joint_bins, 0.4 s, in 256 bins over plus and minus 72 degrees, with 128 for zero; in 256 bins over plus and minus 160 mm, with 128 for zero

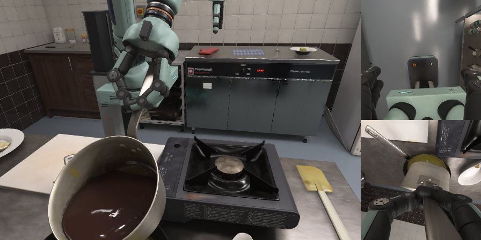R joints 43 11 -5 84 -71 68 -45, 329 -848 1177, -18 -58 -79, 98 -7 -17, 0, tips 0 -9 174, 15 0 167, -15 4 173. L joints -42 18 -2 95 -44 97 104, 443 14 1237, 0 0 -100, 0 -100 0, 152, tips 0 92 177, 15 -91 178, -15 -91 178. Torso joints 541. Camera 508 -1233 1356, -19 87 -46, 98 20 -3

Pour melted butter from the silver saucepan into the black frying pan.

128 128 128 128 128 128 128 0 128 128 128 128 128 128 128 128 128 128 128 128 128 128 128 128 255 128 128 128 128 128 128 128 128 128 128
